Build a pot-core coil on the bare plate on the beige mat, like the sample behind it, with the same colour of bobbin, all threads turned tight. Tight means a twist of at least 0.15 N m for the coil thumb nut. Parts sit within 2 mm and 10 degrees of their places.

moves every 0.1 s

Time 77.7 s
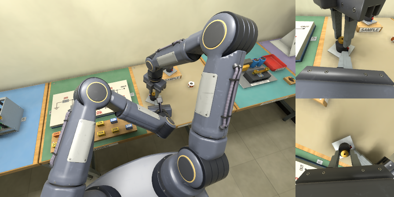C556 R510663367500600500580500440032e546550324 L513670360490549587599501510000e459591314

R499499499500448500500
R500499499501464500500
R500500499501484501500
hold
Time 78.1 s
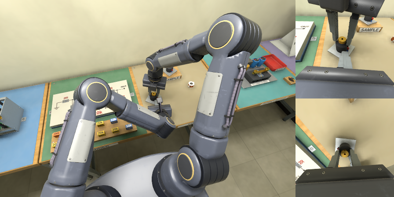C556 R510663367499600500598501478032e550552326 L513670360490549587599501510000e459591314

hold
R499499499500501499478
hold
R499499499500500500500
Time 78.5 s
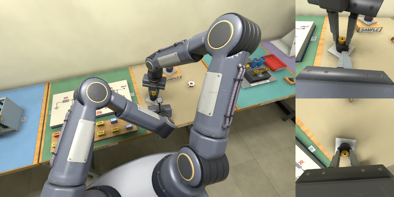C556 R510663367500600500597500478028e550552326 L513670360490549587599501510000e459591314

hold
R499499499500501500500
R499500499500518500500
R499500499500539500500
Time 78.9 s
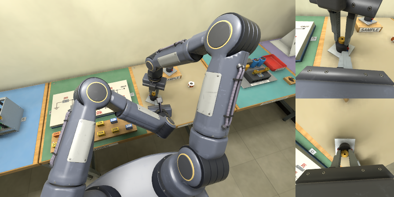C556 R510663367500600500592500461022e549551326 L513670360490549587599501510000e459591314

R499500499500551500500
R499500498499553500500
R500500498499554500500e483495495
R500500498499553499500
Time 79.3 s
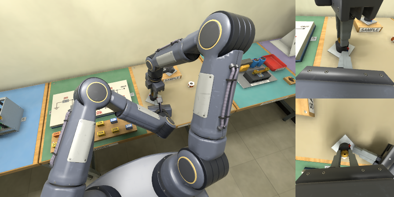C556 R510663367499600500547500412022e544549324 L513670360490549587599501510000e459591314

R500500498499554499500
R499500498499554499500
R499500498499553500500
R499500498499553500500
